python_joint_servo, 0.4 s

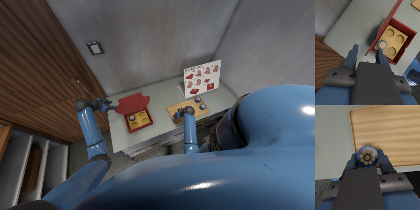R joints 26 -9 104 11 -75 -31, 431 -344 67, 38 2 -93, 6 -100 0, 56. L joints 3 17 100 30 -94 -60, 602 137 246, 37 -47 -80, -88 -46 -13, 50. Torso joints 785. Base. Camera 96 -25 897, 50 -19 -84, -35 -94 0
right.servo_j([0.461, -0.163, 1.816, 0.191, -1.318, -0.534])
right.gripper.move(0.056)
left.servo_j([0.060, 0.297, 1.752, 0.517, -1.639, -1.045])
left.gripper.move(0.050)
torso.move(0.785)
base.move(0.000, 0.000, 0.000)

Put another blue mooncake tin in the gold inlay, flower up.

right.servo_j([0.249, -0.193, 1.975, 0.114, -1.413, -0.302])
right.gripper.move(0.052)
